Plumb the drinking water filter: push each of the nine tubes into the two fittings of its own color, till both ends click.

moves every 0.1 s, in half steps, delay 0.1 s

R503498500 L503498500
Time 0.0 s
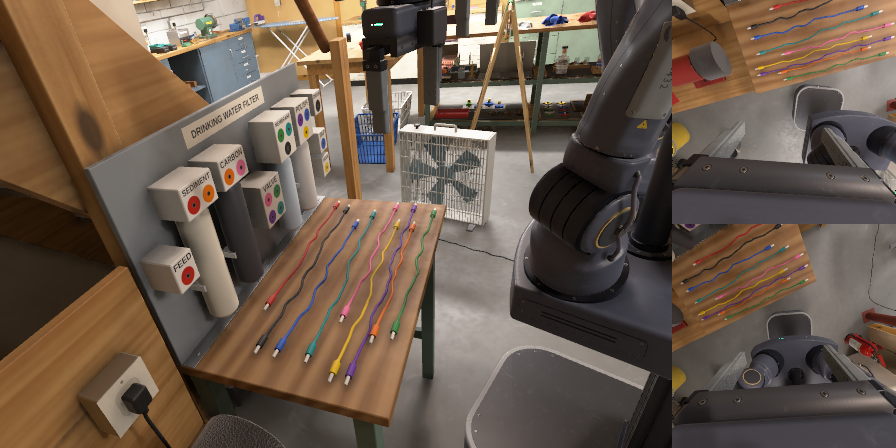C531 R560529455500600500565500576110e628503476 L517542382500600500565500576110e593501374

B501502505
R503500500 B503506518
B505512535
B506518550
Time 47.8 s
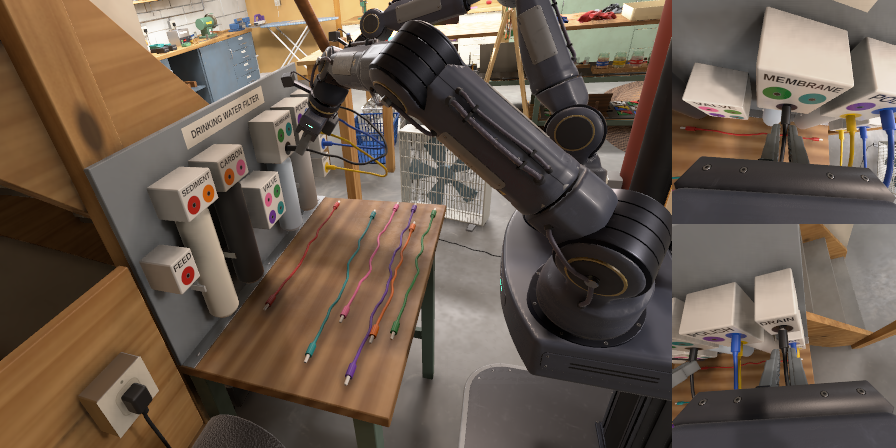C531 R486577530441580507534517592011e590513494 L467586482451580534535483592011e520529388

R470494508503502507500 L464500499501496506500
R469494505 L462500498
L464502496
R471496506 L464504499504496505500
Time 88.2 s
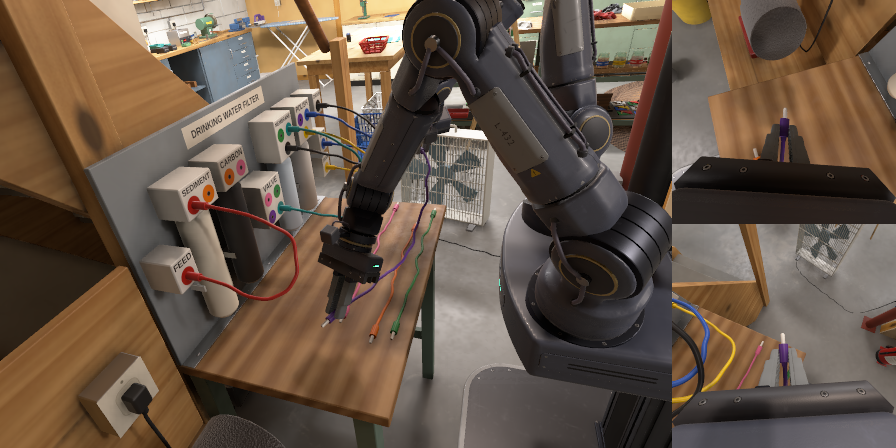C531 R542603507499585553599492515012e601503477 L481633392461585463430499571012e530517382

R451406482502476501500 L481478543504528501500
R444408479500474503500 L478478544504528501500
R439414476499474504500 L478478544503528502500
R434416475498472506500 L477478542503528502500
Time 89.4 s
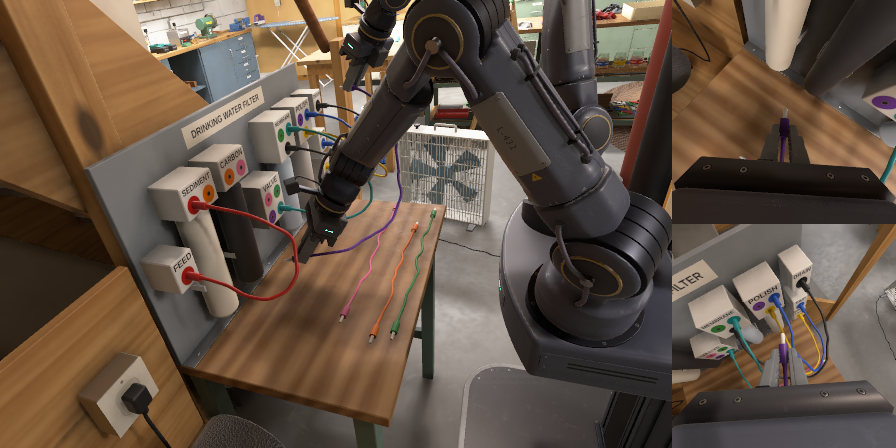C531 R498556493456583534568507573012e603503476 L465620422445584504490489599012e530515376

R449514503494466508500 L493482564505534504500
R457536508494468508500 L498482568506536505500
R466556517495470506500 L502482573508536503500
R472568525495472504500 L500482572506534502500
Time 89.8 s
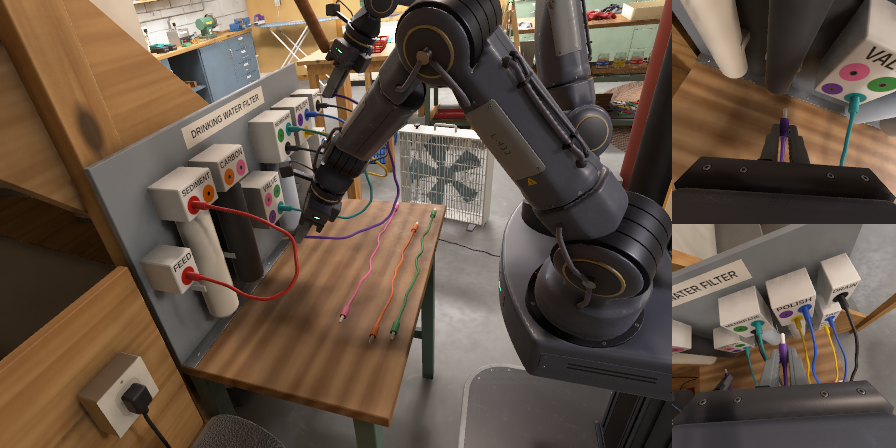C531 R486561494444581518548514587012e597504478 L463616436446582521517485598012e528517375

R476564527495478504500 L496486561504526501500
R476554527496486502500 L489490549504518501500
R479534519499492502500 L485494531503512500500
R482514512500496500500 L484496516
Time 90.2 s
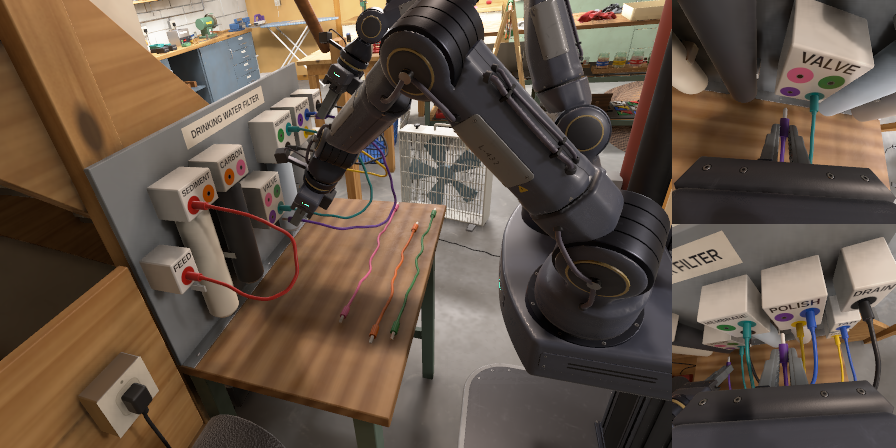C531 R480574500441581507535518592012e591507483 L461614449451581533533483593012e523520374

R490502503 L491498506
hold
hold
hold
hold
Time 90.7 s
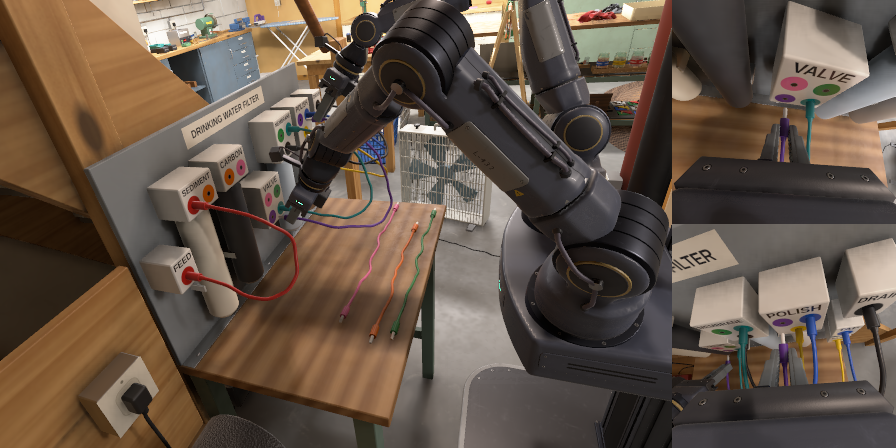C531 R478575501441581506534518592012e588509484 L460614451451581534535482592012e521523374

R493498503 L494498498
R485500507 L487498501
R484500506 L485500504
R487498505 L488500503
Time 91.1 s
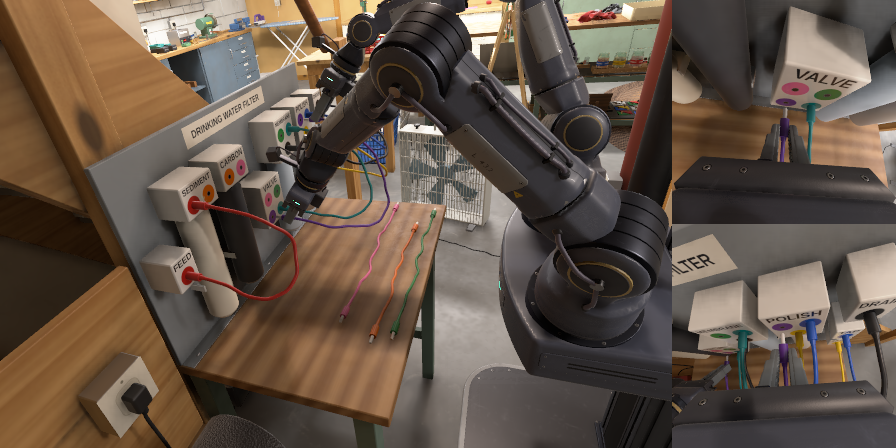C531 R476576502441581506534517592012e586509485 L457614451451581534535482592012e520523374

R489498505 L489498502
R490498503 L488498503
R488498503 L487498505500500503500
R484498506500500503500 L482498504
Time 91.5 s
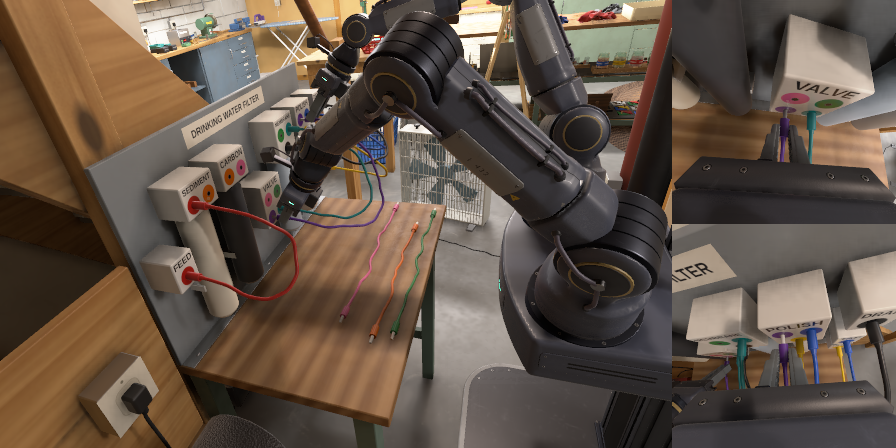C531 R473576503441581506534517592012e584510485 L455614452451581534535482592012e518525375

R477496508502502504500 L477498505502500504500
R470496511503502507500 L469498509504500505500
R470494511 L467496508504498505500
R466494513503502510500 L463496510503498507500
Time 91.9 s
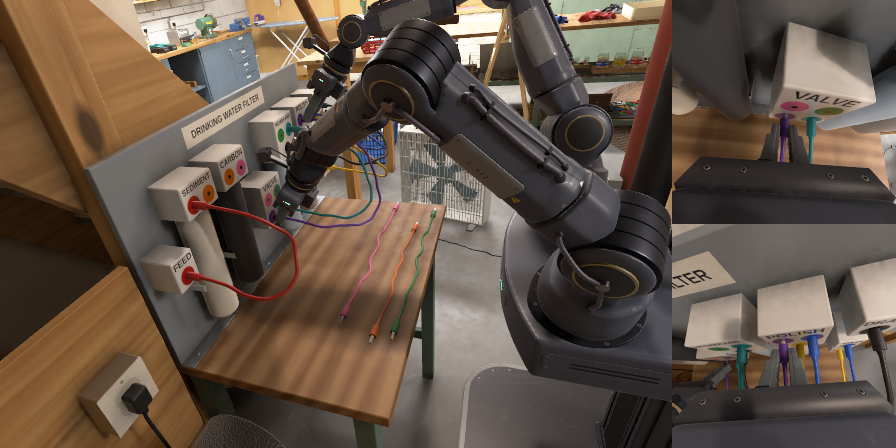C531 R471576504442581506534518592012e580512485 L453614453451580534535482592012e516527376

R465496514 L460498511
R466496513 L464498509
hold
R472494512 L467496508
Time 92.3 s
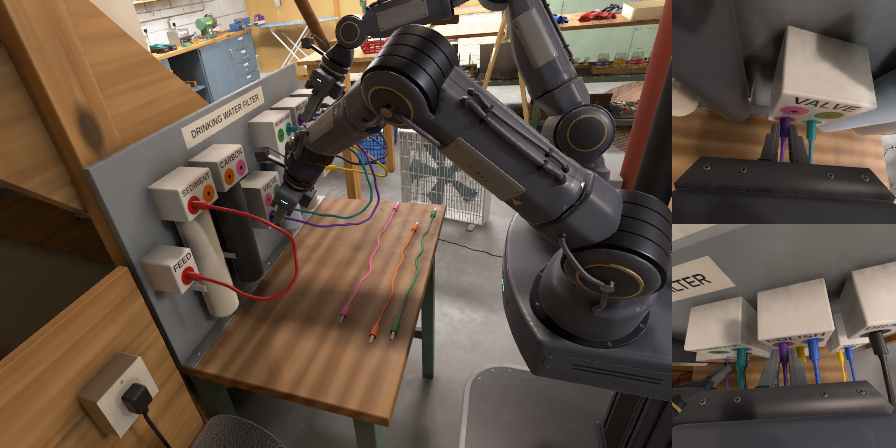C531 R470576504441581506534518592012e578513486 L452614453451581533535483592012e515529376

R481496509503500507500 L477496505
R490496503502500504500 L489498502502500504500
R497496500500500503500 L496498499502500501500
R501498498 L502498497
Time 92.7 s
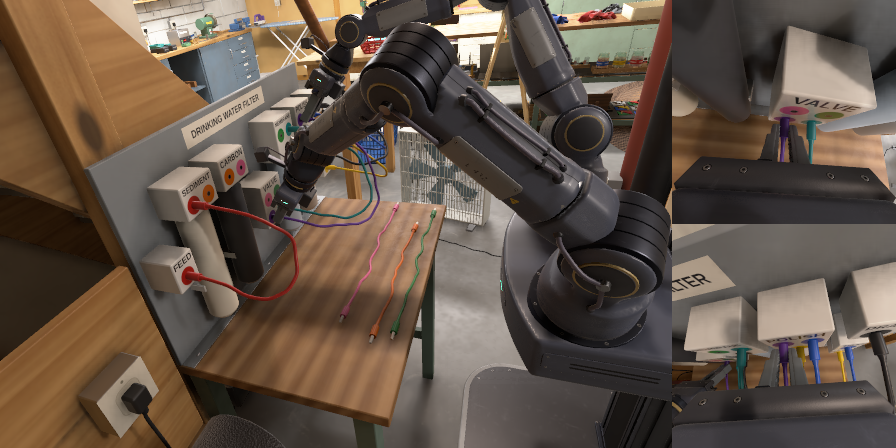C531 R470576504442581506534517592012e579513486 L452614453451581534535483592012e516528376

R501498498 L502498497502500501500
R501498498502500501500 L502498497500500500500
hold
hold
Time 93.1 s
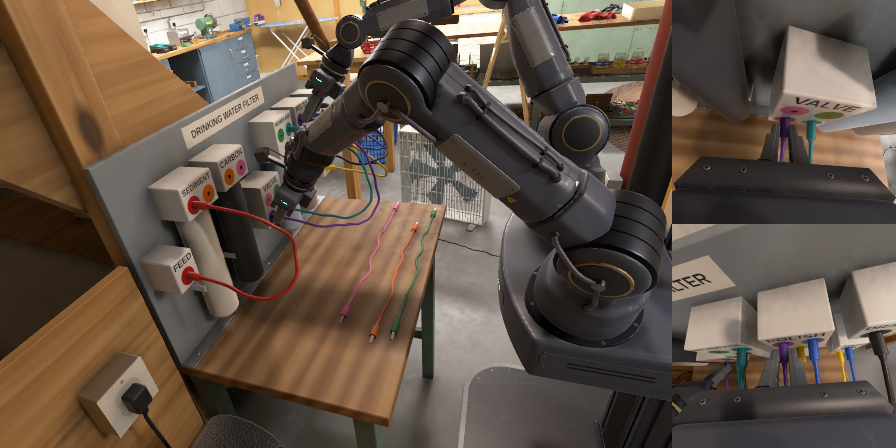C531 R470576504441581506534518592012e580512486 L452614453451580534535482592012e516527376

R501498498500500500510 L502498497500500500510
R504496498500500500508 L502498497500500500508
hold
R504498498
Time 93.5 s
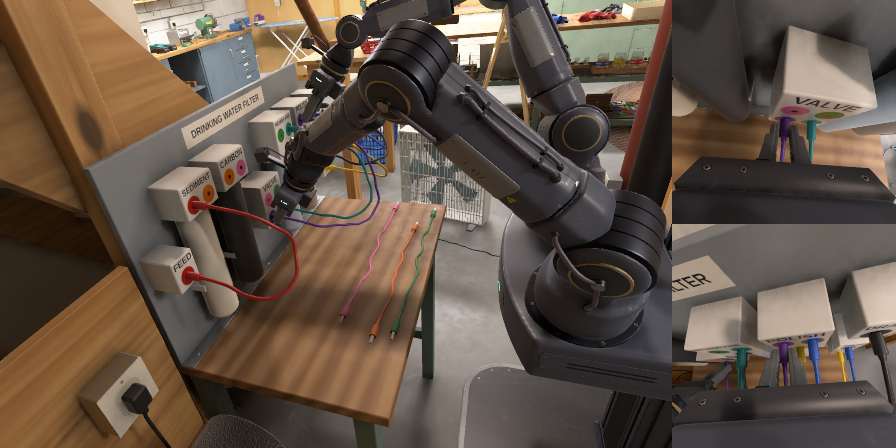C531 R470576504441581506534518592016e580512485 L452614453451580534535482592021e516527376

R504496498 L504494498
R511482498 L509482494
R522466496 L518468486500498500500e510484480
R544454490501508498500 L530460475500492500500
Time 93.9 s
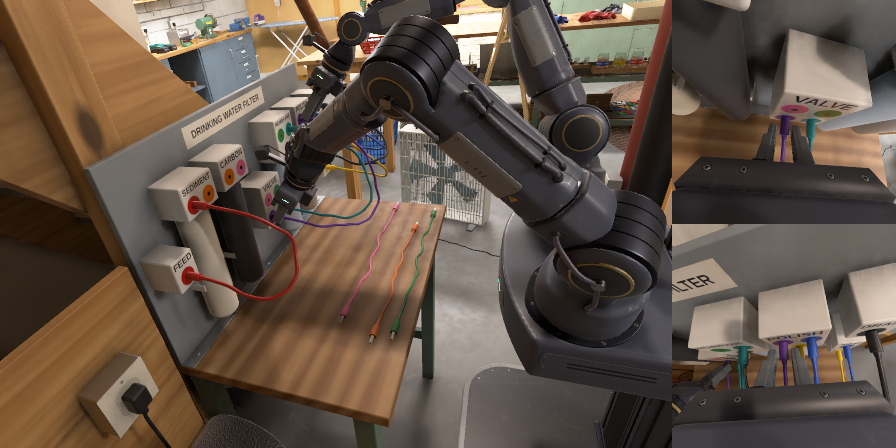C531 R472573504441581506534518592020e582511485 L453612452451580534535482592020e517526375

R563454484501516498500 L537464465498486499500
R576468476502526497500 L542484459496476499500
R584486472502534494500 L543504454496468499500
R585504470502538494500 L543518454497464498500
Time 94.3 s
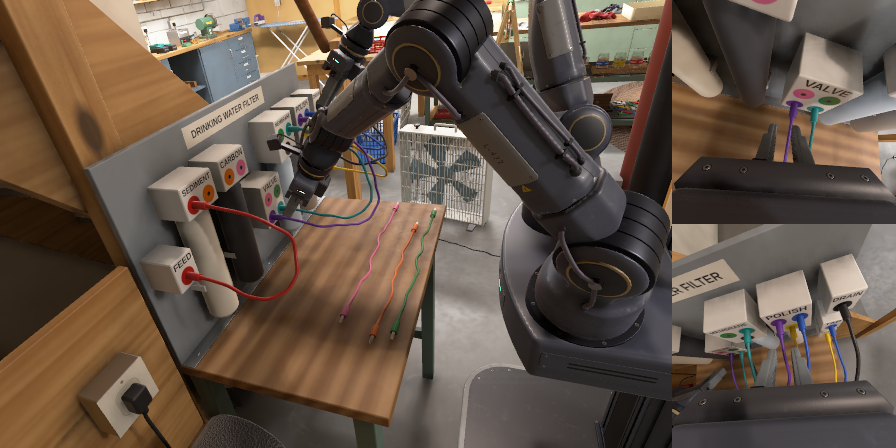C531 R486566500444582515547516587020e593506481 L461607445447581526522484596020e524519371

R585516470502538494500 L540524455495462496500
R581532472503538492500 L539528456494464498500
R579544476503538492500 L540530458494464498500
R577558479502538494500 L542532456495464496500
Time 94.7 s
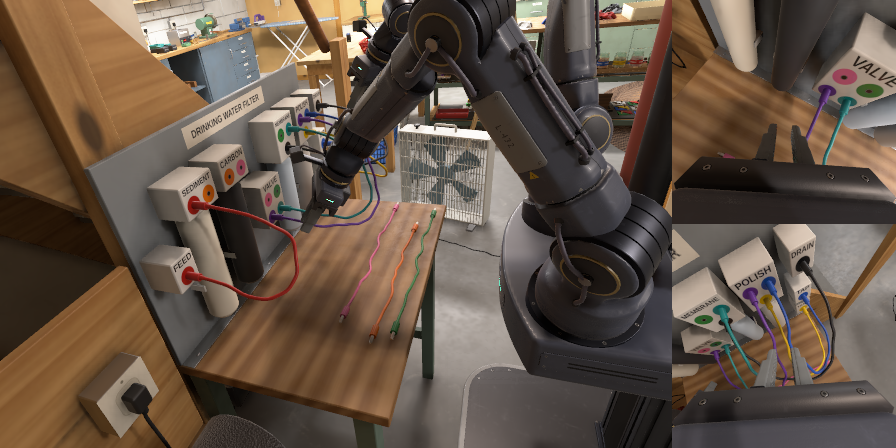C531 R503571495455583532570511570020e605503478 L469612435444583508495487599020e531515377

R576570483502538494500 L543532454497464498500
R571580490502538494500 L545534454497464498500e508504520
R566584498502538494500 L545532454495464496500
R558588505502538494500 L545534454495462496500
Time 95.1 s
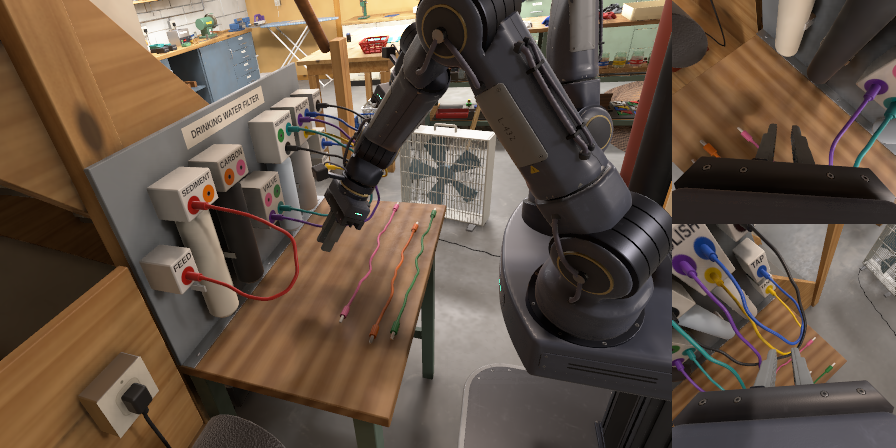C531 R519586492469584544587507549020e608503477 L478620425446584491468490594020e535514382

R553588511501538496500 L545534454494462498500
R550588516502538497500 L545532454494464498500
R546586518502538497500 L547530455496464499500
R543586519502540497500 L548532453496462499500
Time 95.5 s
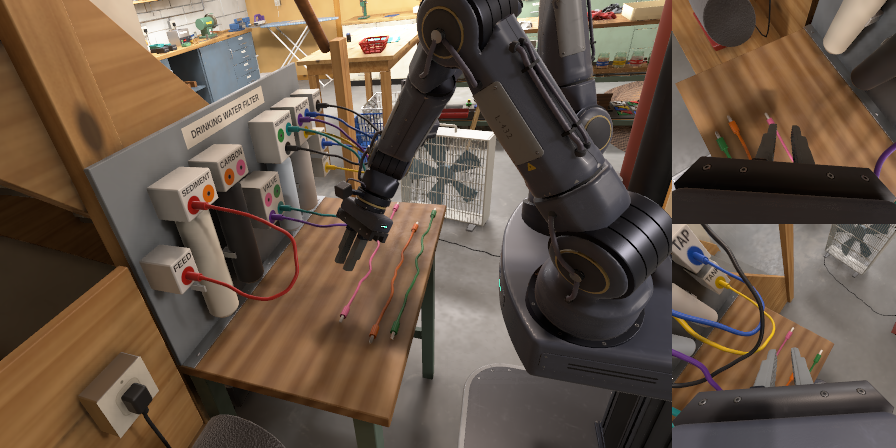C531 R530606495485584552597503522020e598503473 L488627416453584473443494582020e536516387

R540582516501538498500 L547532455495462496500
R541580512503538500500 L549532456495462496500
R543578509504538498500 L549530456496462499500
R545578503502536497500 L547532455496462499500
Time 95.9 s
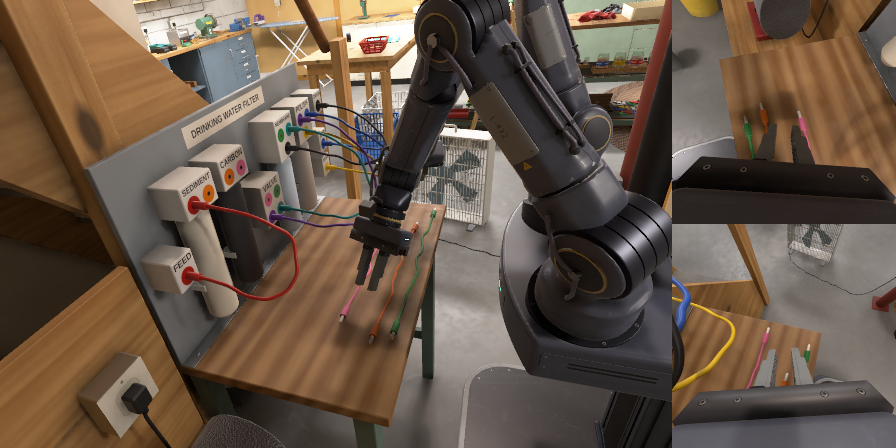C531 R539624499502583556600502494020e580507468 L498634406463583458422498563020e536518393

R543574499501536498500 L546532457496464499500
R537566497501532498500 L541532463496470499500
R531556495501526498500 L535528471497476498500e482520514
R521542495501516498500 L524524480498482499500
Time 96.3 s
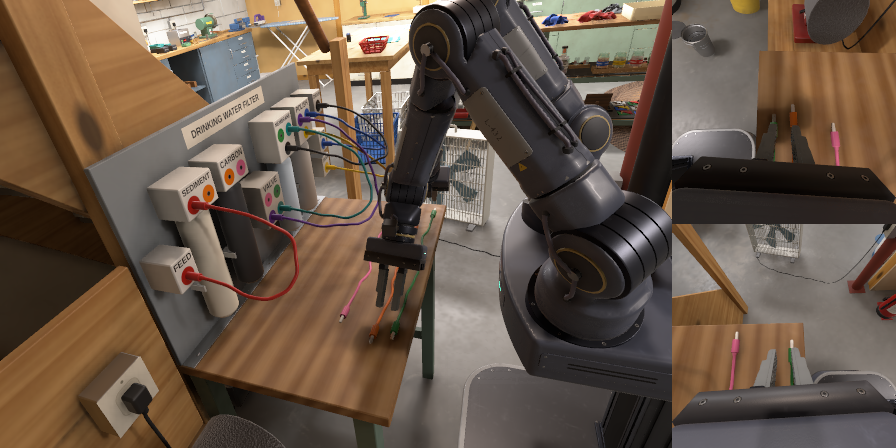C531 R547639499518582554595500469020e562515463 L507641398475582448409499542020e535522398

R511528495500508500500 L513520489500490500500
R507514497 L506512495
hold
R503498500
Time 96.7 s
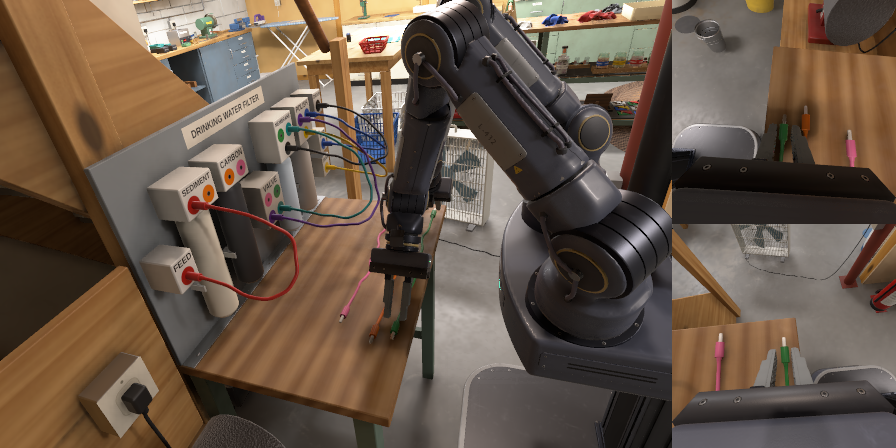C531 R549645498521582553593500464020e555521461 L509645396479582446407500536020e533524400

hold
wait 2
R501508498 L502508501
R503518500 L502518501
R502524501 L502524501
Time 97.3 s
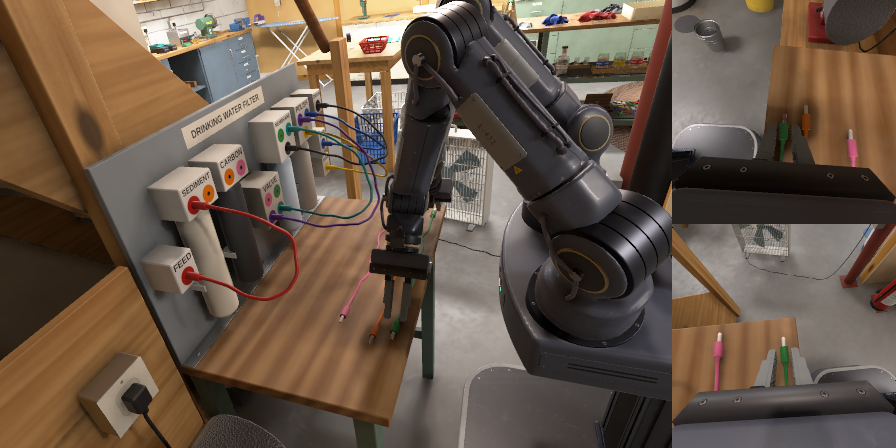C531 R549646498521582553593500464020e555521461 L509646396479582446407500536020e532525400

R500524500 L501524498e499518522
R501520498 L501520498e506514522
R501514498 L502514501e508510520
Le505504511
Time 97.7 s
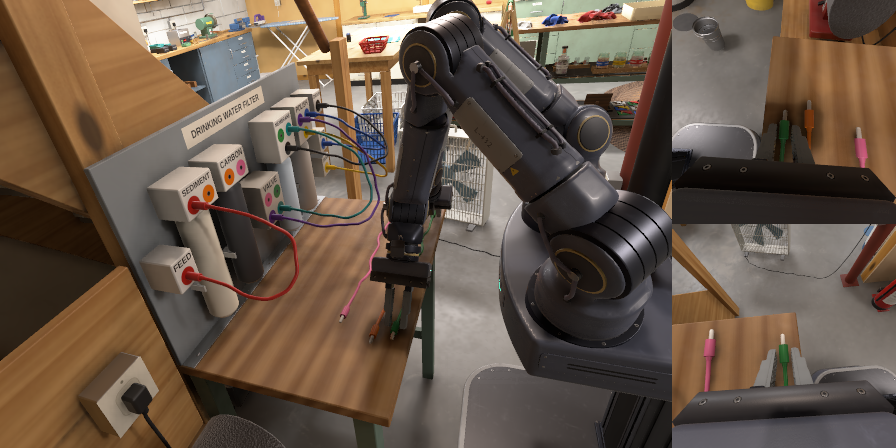C531 R549651498521582553593500464020e550526459 L509651396479582446407500536020e532529405

hold
L501500498
hold
R500500500500500500480 L501500498500500500480
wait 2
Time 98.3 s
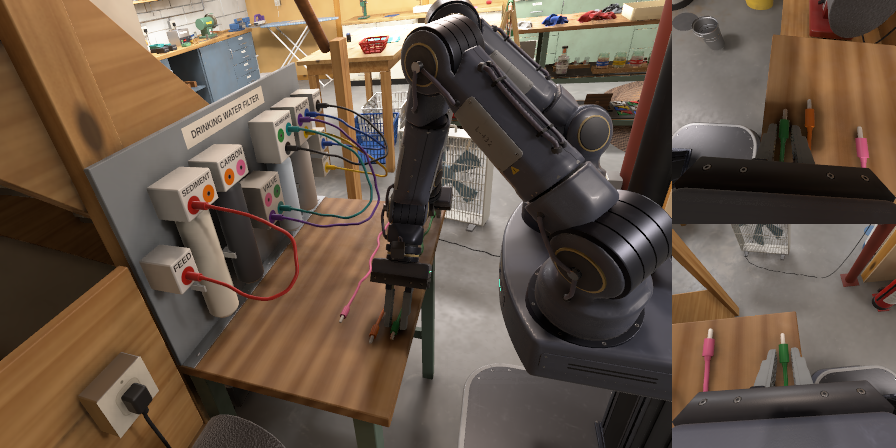C531 R549651498521582553593500464020e549526459 L509651396479582446407500536020e533529406

hold
hold
hold
R504498498 L501498498
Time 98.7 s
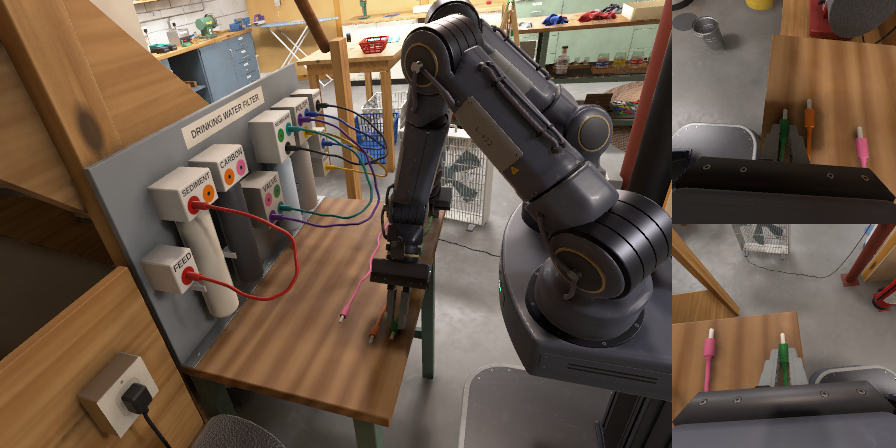C531 R549651499521582553593500464012e549526459 L509651396479582446407500536012e533529406

R504482498 L500482500
R498460496500496500500 L499464502501504498500
R484436488498488503500 L492454511503512500500
R470418481495478504500 L483450520503522500500
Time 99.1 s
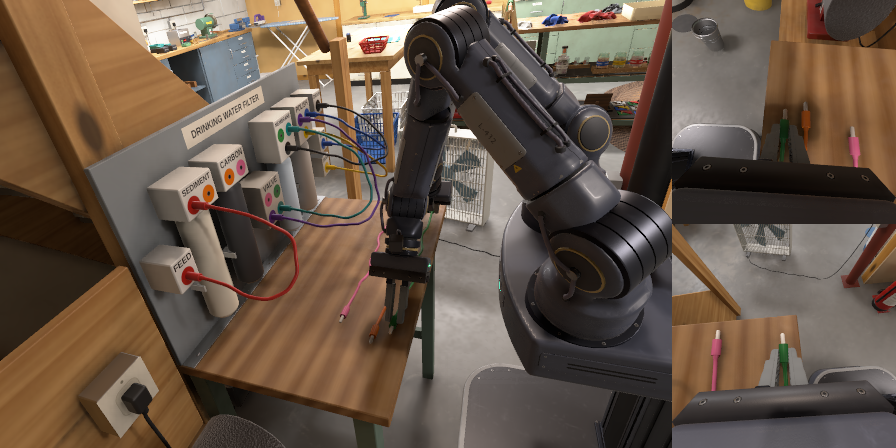C531 R548646498519582553594500466012e553523460 L509647397478582447408500538012e534526403

R463408473494472505500 L476448530504530501500
R459406468493468507500 L472448536504534501500
R460404466493466507500 L468446538504534501500
R462402468495466506500 L466442540506534499500
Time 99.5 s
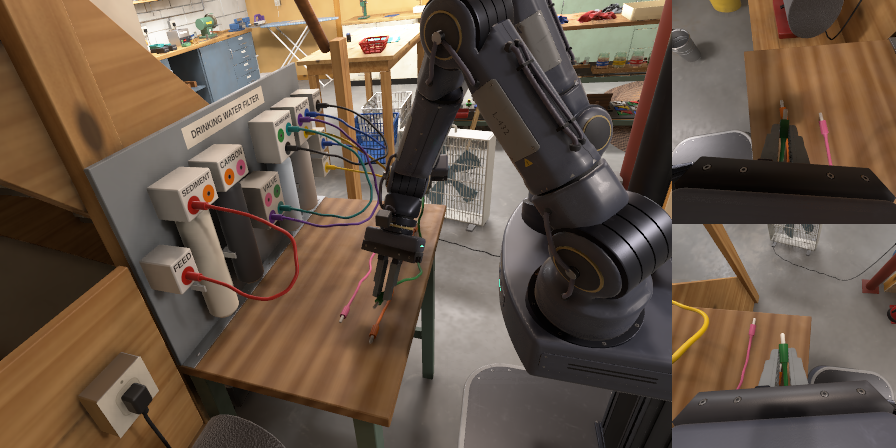C531 R540626492504586552599503487012e573509464 L503636404467584456418499558012e538519396

R464398464497464508500 L464434540507536500500
R468398462497464508500 L461430541506534502500
R470402463497466508500 L461428541506534502500
R464400464499466509500 L457424543506534502500
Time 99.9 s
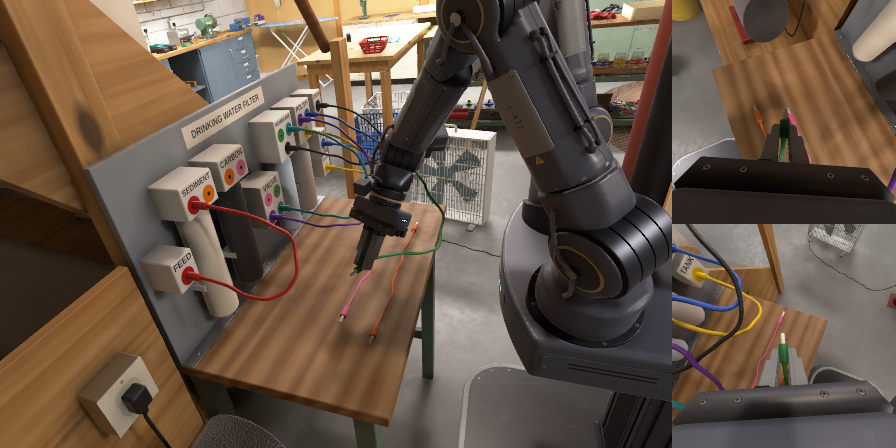C531 R532605485486587548599509513012e595503470 L495621413457585469436496577011e541512386

R458406462499466509500 L453422538506534505500
R450408459497464510500 L449422537506534505500
R442416458497466510500 L448428534506534505500
R432420461497466510500 L444430534506534505500
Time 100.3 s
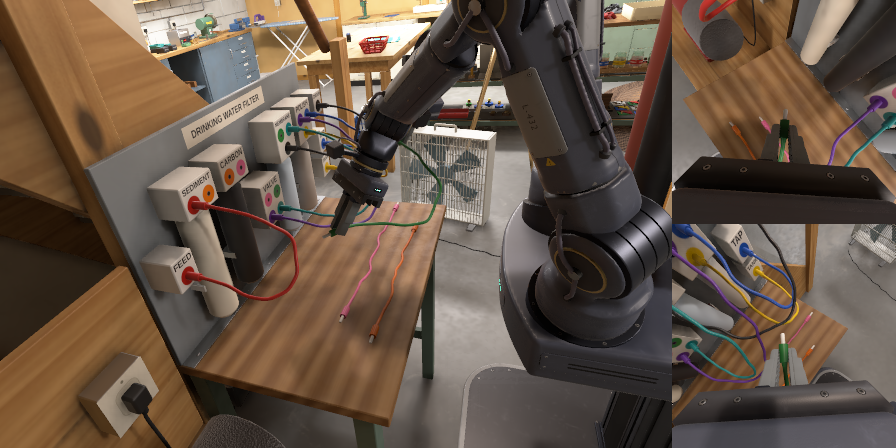C531 R523585477468586540591516538012e609502475 L484605421450585485458491590011e543508376

R423428460497464510500 L442434532505534506500
R421438463496464512500 L443442531505534506500
R416446467496464512500 L447448533505534506500
R413454470496464512500 L449456533505534506500
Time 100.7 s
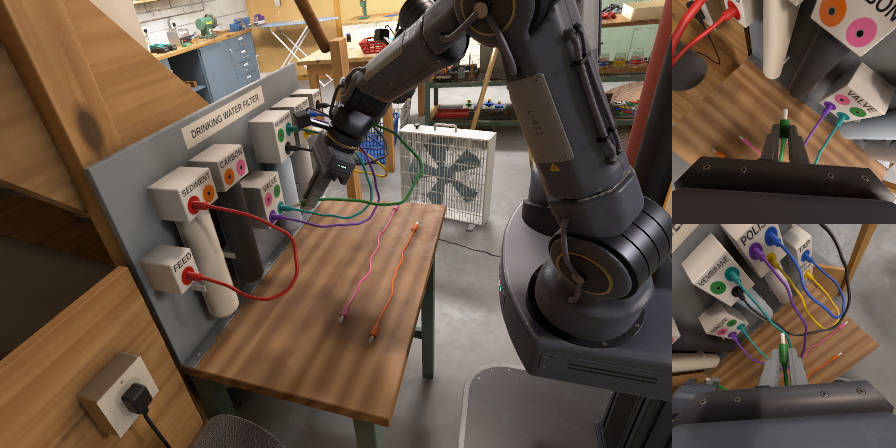C531 R506570469453584528577523560012e607502474 L472592428445583502482486597011e542507369

R413464474496464512500 L455468539505534506500
R414476483496464512500 L465484546505534506500
R422496498497464510500 L482506556504534505500
R432514513497466510500 L498526568502534501500
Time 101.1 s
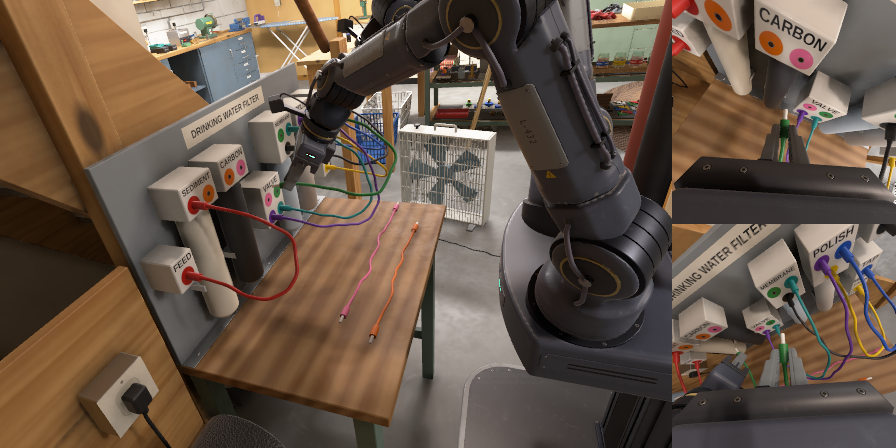C531 R487564464441580511556530577012e598503473 L463587437444580519508482598011e538509366

R444532526497470508500 L512548575500532500500
R454542536498474506500 L518560574499528502500e464530540
R460540538499480504500 L517556566499522502500
R465534534500486503500 L507546552498514499500
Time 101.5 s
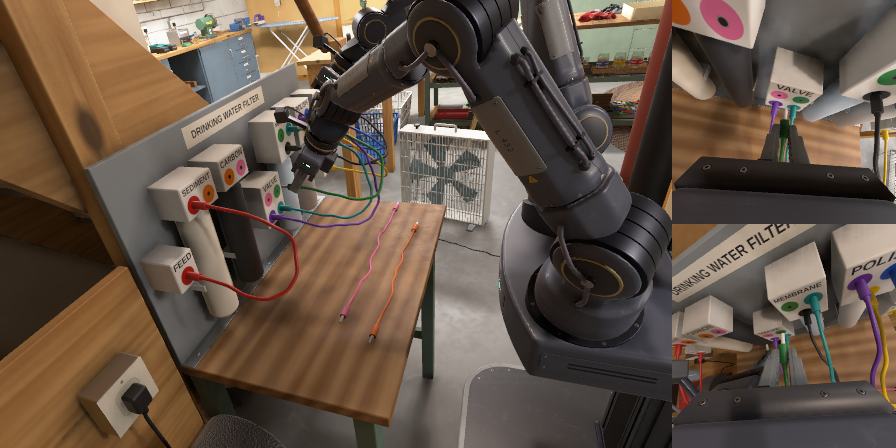C531 R475571470437577497537534586012e589506477 L465597453449580531530483594011e531514373

R474522523 L495528534498508499500
R479510515500498500500 L489512519
R489500505 L491502506
R497498500
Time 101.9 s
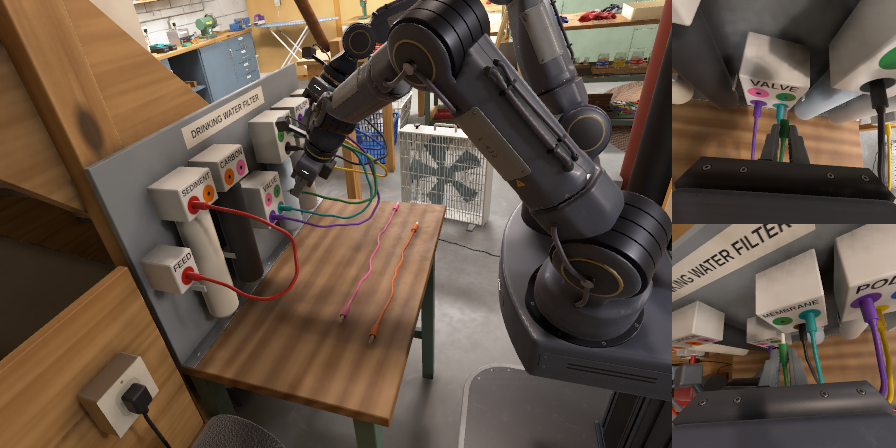C531 R469575475436577494533534588012e582509481 L463603460451581533534483592012e526519379

hold
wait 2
R496500502 L493498500
R488500506 L483498503
R485500507 L482498504
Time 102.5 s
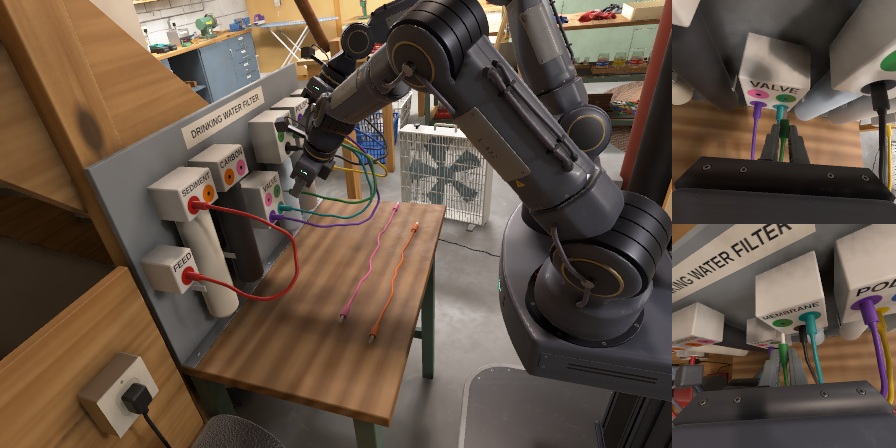C531 R468575475436577494533534588012e581510481 L463603460451581533534483592012e525520380

R487500505 L487498505
R488498503 L490498503
R489496502 L489498502502500501500
R488498503 L485498504
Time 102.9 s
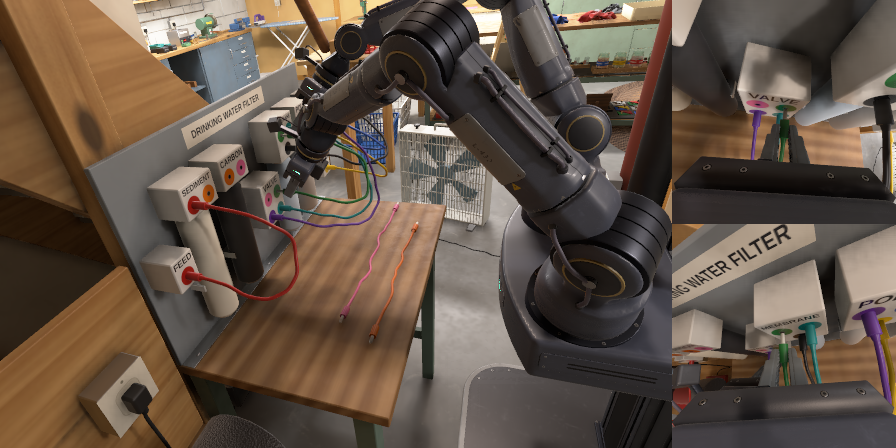C531 R465576477437577494533534588012e578511482 L459603461451581533534483592012e523522380

R484498506500500503500 L482498504502500501500
R479498509502500504500 L477498505502500504500
R471498513503502507500 L470498508503498507500
R471496513 L467496508
